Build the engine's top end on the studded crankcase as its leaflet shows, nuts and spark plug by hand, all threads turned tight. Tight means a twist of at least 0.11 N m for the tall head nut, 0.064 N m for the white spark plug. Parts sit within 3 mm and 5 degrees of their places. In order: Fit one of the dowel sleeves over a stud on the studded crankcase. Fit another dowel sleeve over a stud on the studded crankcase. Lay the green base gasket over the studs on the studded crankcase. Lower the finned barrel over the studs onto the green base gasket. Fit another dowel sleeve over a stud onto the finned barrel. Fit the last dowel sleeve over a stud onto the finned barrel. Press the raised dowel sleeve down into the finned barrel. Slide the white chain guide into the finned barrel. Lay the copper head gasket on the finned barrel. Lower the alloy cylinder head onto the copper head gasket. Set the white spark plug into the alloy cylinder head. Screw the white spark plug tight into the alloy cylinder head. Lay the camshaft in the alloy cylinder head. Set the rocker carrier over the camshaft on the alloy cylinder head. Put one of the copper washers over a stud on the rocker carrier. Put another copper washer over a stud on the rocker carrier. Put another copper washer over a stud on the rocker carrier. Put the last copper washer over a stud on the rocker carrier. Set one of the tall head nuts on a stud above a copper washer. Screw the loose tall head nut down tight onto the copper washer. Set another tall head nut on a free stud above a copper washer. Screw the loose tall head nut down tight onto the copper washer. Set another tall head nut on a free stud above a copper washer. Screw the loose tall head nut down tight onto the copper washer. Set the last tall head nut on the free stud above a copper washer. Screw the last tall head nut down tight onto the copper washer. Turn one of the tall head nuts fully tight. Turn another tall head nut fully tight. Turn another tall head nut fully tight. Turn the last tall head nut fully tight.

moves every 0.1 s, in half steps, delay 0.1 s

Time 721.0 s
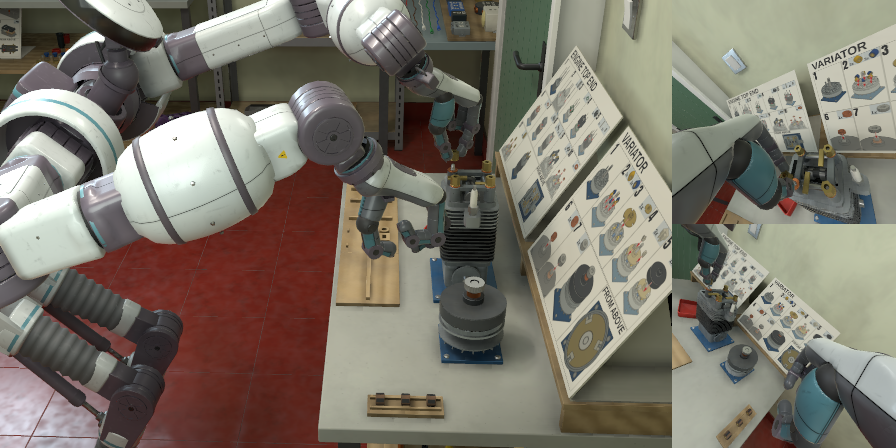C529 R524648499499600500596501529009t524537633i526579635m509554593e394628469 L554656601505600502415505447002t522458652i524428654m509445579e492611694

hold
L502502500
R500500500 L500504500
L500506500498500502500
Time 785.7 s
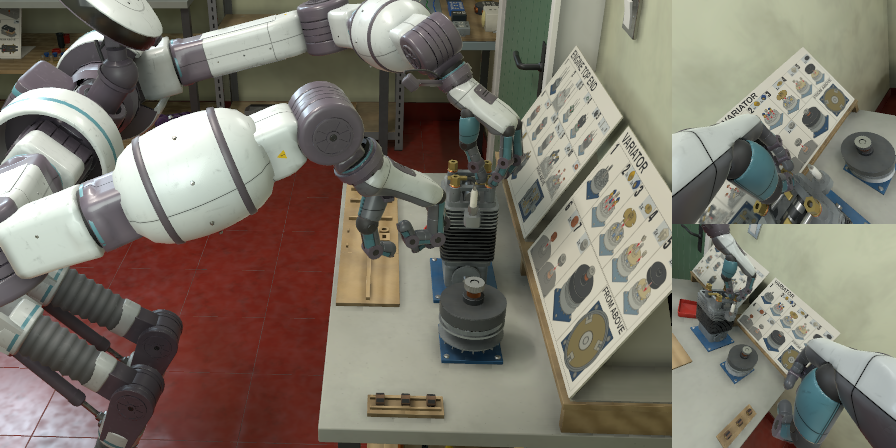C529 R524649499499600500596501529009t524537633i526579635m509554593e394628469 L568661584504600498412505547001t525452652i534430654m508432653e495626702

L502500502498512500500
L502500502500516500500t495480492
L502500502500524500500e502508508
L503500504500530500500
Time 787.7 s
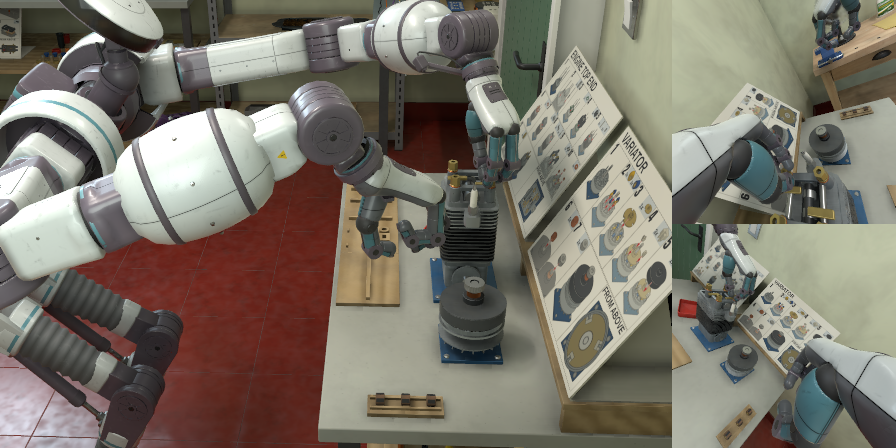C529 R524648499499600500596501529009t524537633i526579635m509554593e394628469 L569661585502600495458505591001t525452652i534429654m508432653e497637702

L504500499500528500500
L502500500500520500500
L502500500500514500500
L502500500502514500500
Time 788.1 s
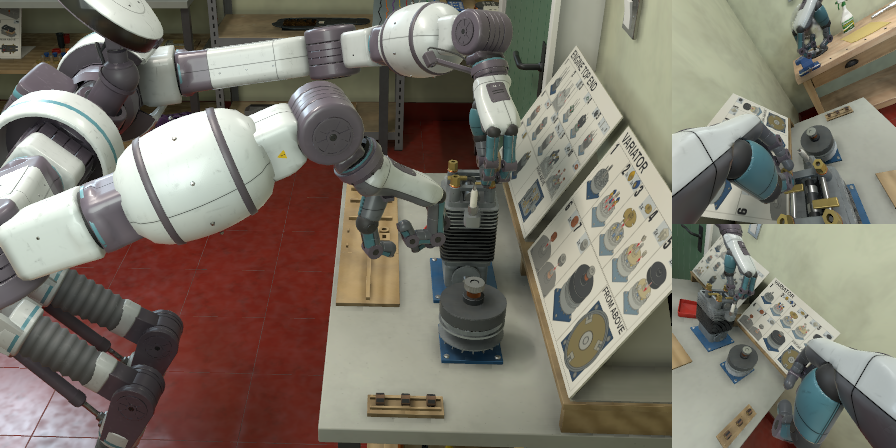C529 R524648499499600500596501529009t524537633i526579635m509554593e394628469 L569661585501600495475505597001t524452653i534428654m508433653e498639698

L500500500500496500500i498512495m500505498
hold
hold
hold
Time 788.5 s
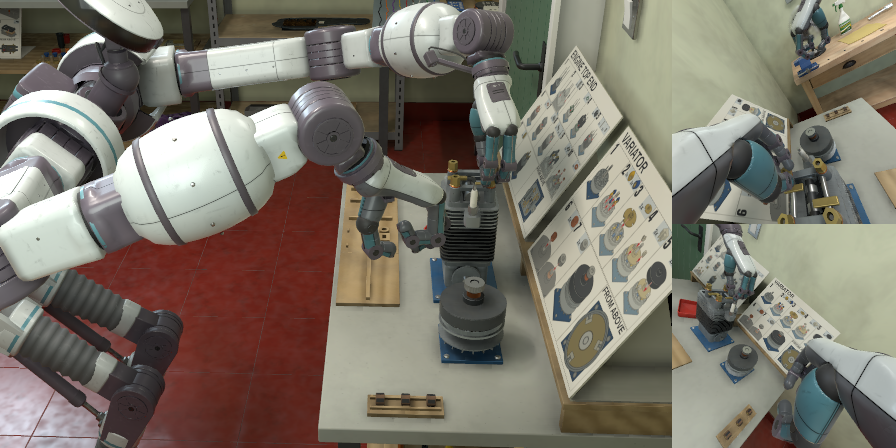C529 R524649499499600500596501529009t524537633i526579635m509554593e394628469 L569661585501600495475505597001t524452653i534429654m508432654e498640698

hold
L502500500500512500500
L502500500500522500500
L502500500500518500500
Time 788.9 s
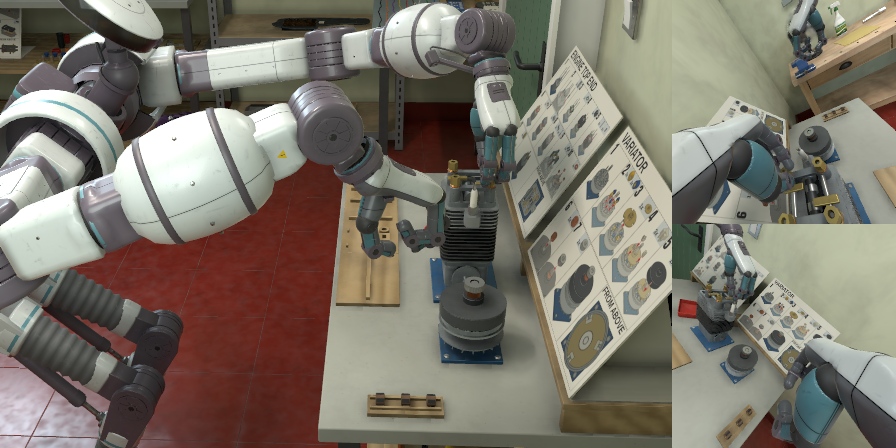C529 R524648499499600500596501529009t524537633i526579635m509554593e394628469 L569661585500600495481505598001t524452653i535429654m508432654e498640697

hold
hold
L500500500500512500500
L500500500500522500500
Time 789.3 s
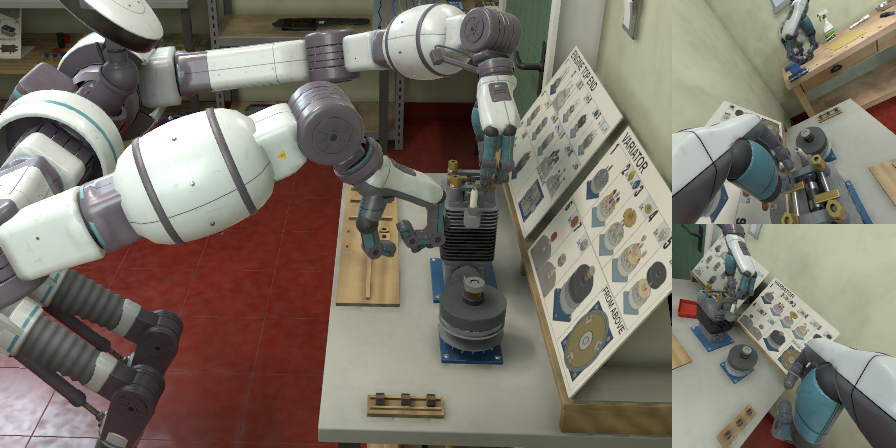C529 R524648499499600500596501529009t524537633i526579635m509554593e394628469 L569661586500600495486505599001t524451652i535428654m508432654e498641695

L500500498500518500500
hold
Lt493483492
hold
hold
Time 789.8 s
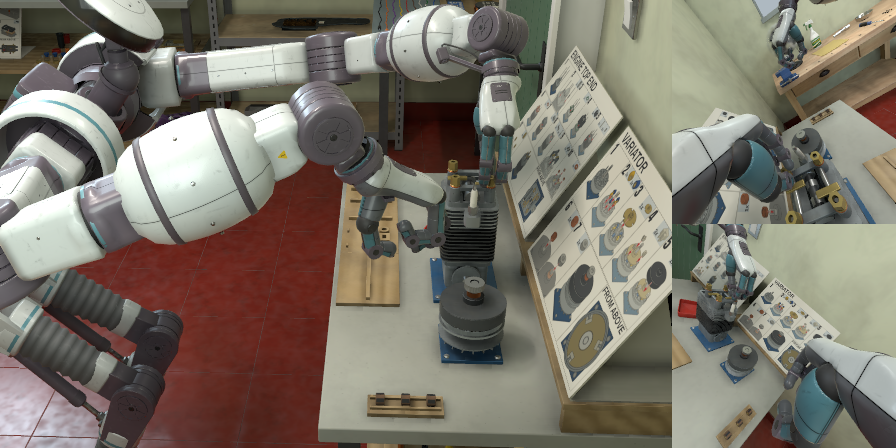C529 R524649499499600500596501529009t524537633i526579635m509554593e394628469 L569661586500600495496505600000t524451652i535429654m508433653e498641691

hold
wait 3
L500498500500514500500
L500498500500522500500
L500498498500518500500
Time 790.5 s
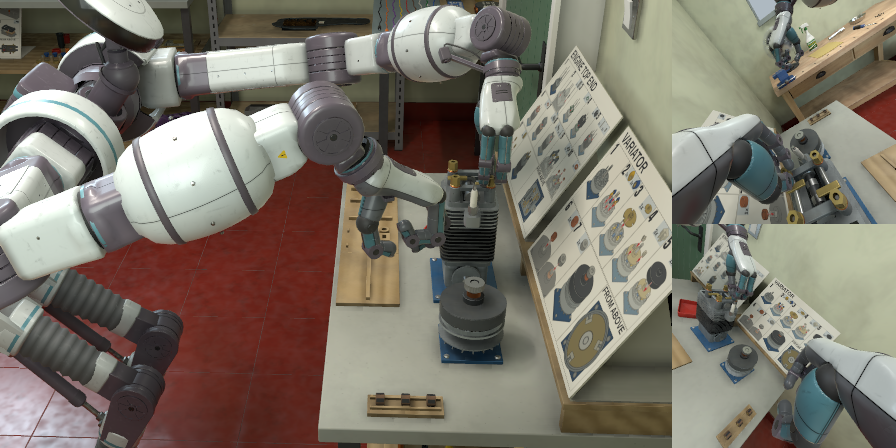C529 R524649499499600500596501529009t524537633i526579635m509554593e394628469 L569661586499600494502506600000t524451652i535429654m508433653e498641690

hold
hold
L498498500t494487495i497509497m500503498
Lt498496498i499503499m500501499
Lt500501500i501500500m500499500
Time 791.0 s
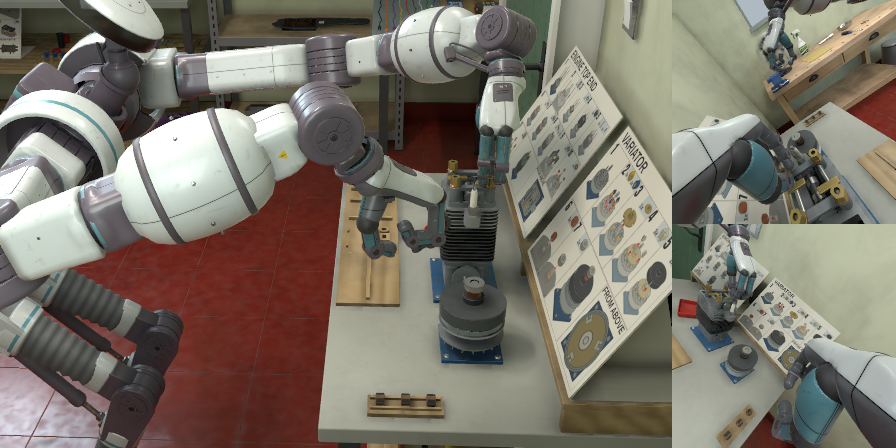C529 R524649499499600500596501529009t524537633i526579635m509554593e394628469 L569661586499600495506505600001t524452652i534428654m508433653e498641687

Li501500500
Lt499501500i500499500m500499500
Lm500498500
Lt499503500i499497499m500496500
Lt499504500i500496499m500494500
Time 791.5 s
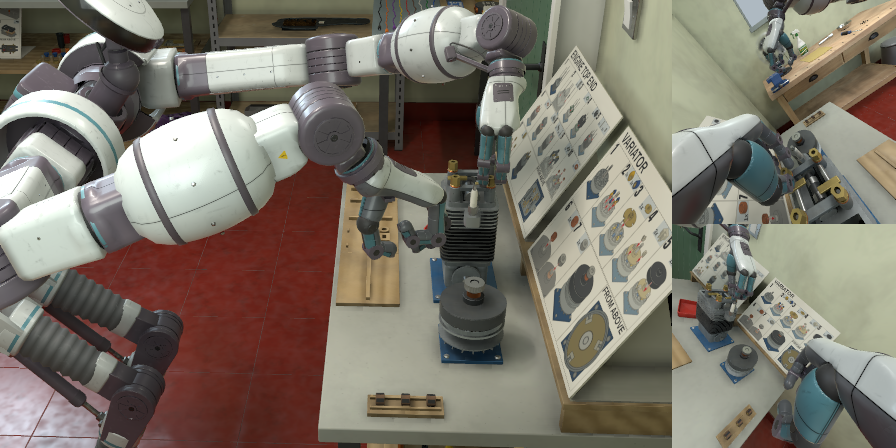C529 R524649499499600500596501529009t524537633i526579635m509554593e394628469 L569661586499600495507505600006t524454652i535426654m507432653e498641687

hold
Lt500501500i500499500m501495501
Li500501501
Li500503501
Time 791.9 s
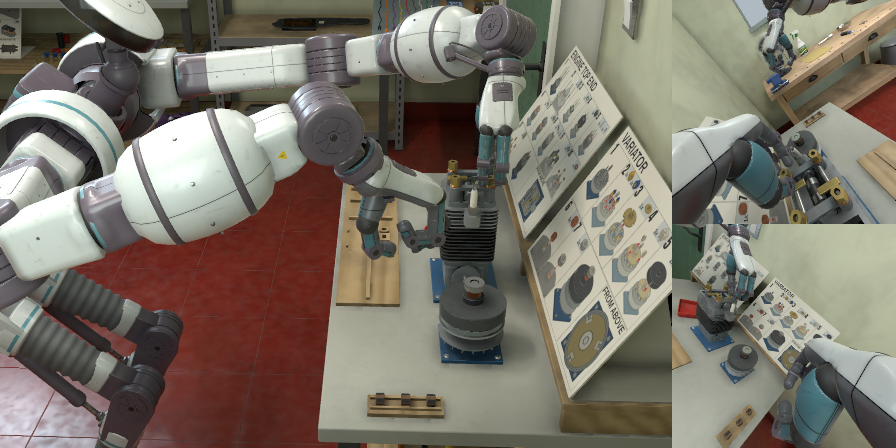C529 R524649498499600500596501529009t524537633i526579635m509554593e394628469 L569661585499600495507505600014t524458652i535423654m508425653e498641687

Li500502500m500501500
hold
Lm500502500
hold
Lm500503499
hold
L503502504m499503499
Lm499503499
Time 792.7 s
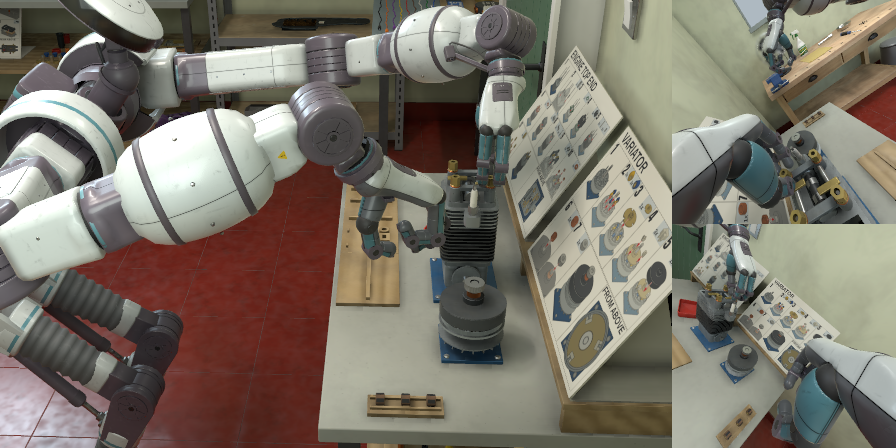C529 R524649498499600500596501529009t524537633i526579635m509554593e394628469 L569661585499600495507505600012t524457652i535425654m508426654e498641687

L500500502m499504499
Lm500503499
hold
L498488502500498500500e499484506
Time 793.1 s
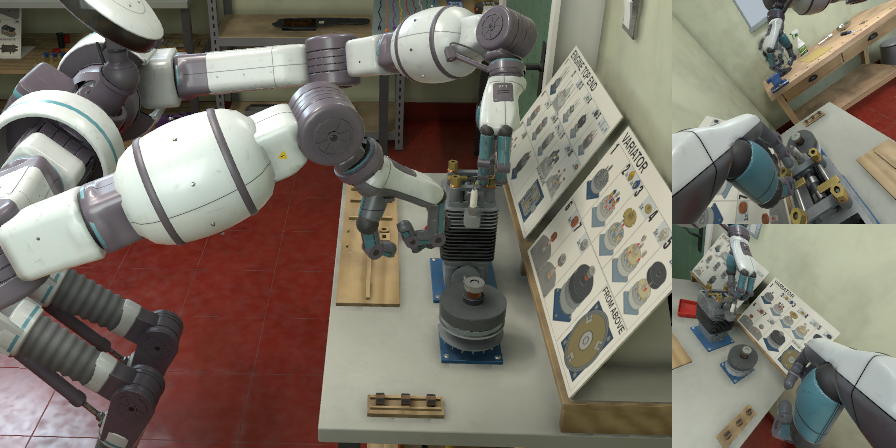C529 R524649499499600500596501529009t524537633i526579635m509554593e394628469 L569661586499600495507505600011t524457652i535425654m507427653e498641687

L495470503500494500500e500476508
L493464506500486500500
L491478506500472500500t499501500m501498500
L493494507500464500500t498502500i499499500m501495501
